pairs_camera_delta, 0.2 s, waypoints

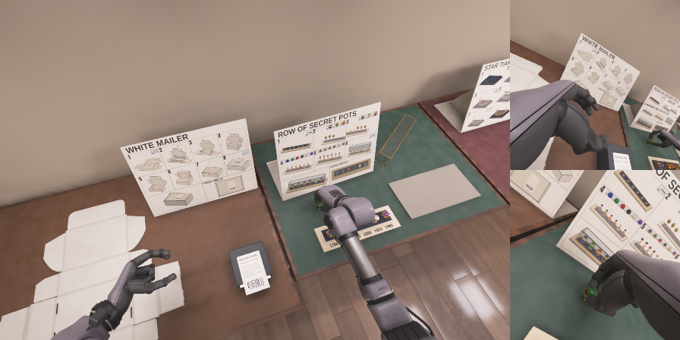R 251 133 888, 0 49 87, -30 -83 46, 12, tips 15 34 124, 22 62 125, 5 60 125, -12 43 56, -28 40 51. L -224 247 597, 83 -9 55, 47 62 -62, 48, tips 15 -16 124, 23 -78 126, 5 -78 125, -11 -40 66, -27 -37 59. Base. Head -17 60. Camera 877, 0 -50 -87

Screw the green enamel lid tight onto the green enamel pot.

R: position x=+0 y=+0 z=+0 grip=-12 thumb thumb_x=+1 thumb_y=+10 thumb_z=-3 index index_x=+0 index_y=-5 index_z=-1 middle middle_x=+0 middle_y=-4 middle_z=-2 ring ring_x=+0 ring_y=+0 ring_z=+0 little little_x=+0 little_y=+0 little_z=+0 | L: position x=+0 y=+0 z=+0 grip=+1 thumb thumb_x=+0 thumb_y=+0 thumb_z=+0 index index_x=+0 index_y=+0 index_z=+0 middle middle_x=+0 middle_y=+0 middle_z=+0 ring ring_x=+0 ring_y=+0 ring_z=+0 little little_x=+0 little_y=+0 little_z=+0 | base forward=+0 left=+0 turn_left=+0.0
